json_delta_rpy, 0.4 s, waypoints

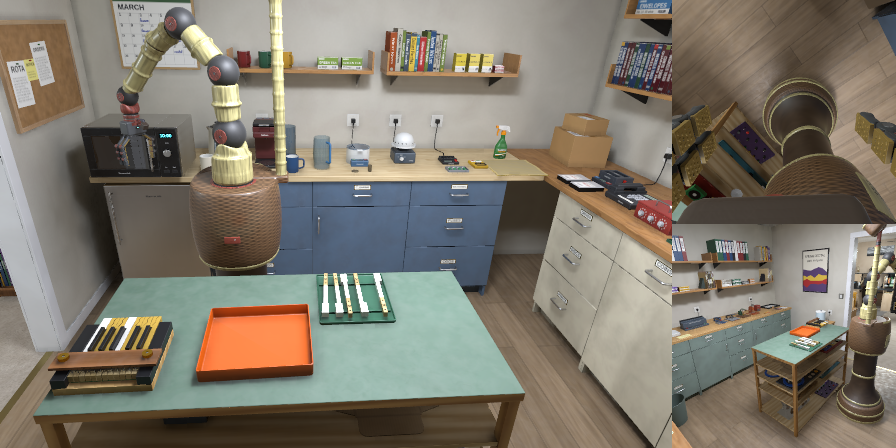R -190 -429 275, 1 1 -100, -82 58 0, 132. Base. Camera 1722 230 853, -90 10 -42, 10 99 2

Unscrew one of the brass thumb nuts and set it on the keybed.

{"arm": {"position": {"x": 0.1, "y": -0.1, "z": -0.1}}, "base": {"forward": 4.1, "left": -53.8, "turn_left": -0.1}}
